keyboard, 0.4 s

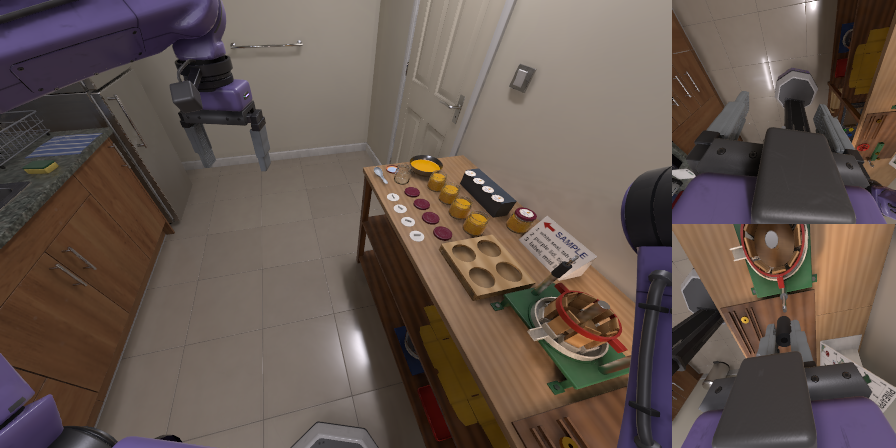R 635 408 154, 1 100 0, 98 -1 21, 21. L -178 226 385, 0 100 0, 99 0 -11, 94. Base. Camera 708, 0 71 70, 100 0 0

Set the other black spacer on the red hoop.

R> f1 w1 x21
